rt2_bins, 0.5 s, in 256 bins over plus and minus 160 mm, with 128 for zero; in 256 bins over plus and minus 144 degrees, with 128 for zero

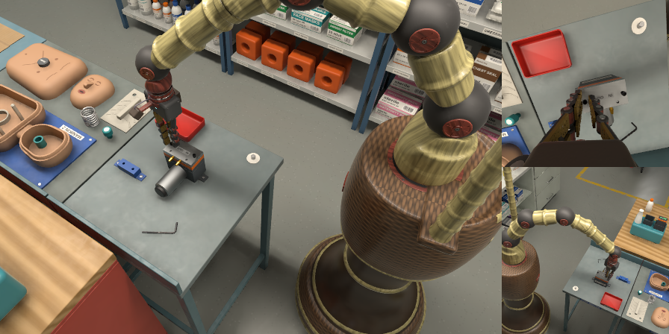R 705 115 115, 0 0 -100, -93 37 0, 14. Base. Camera 198 716 1017, 23 -54 -81, -92 -39 -1

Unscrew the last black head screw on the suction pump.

0 128 128 128 128 128 121 245 128 128 128
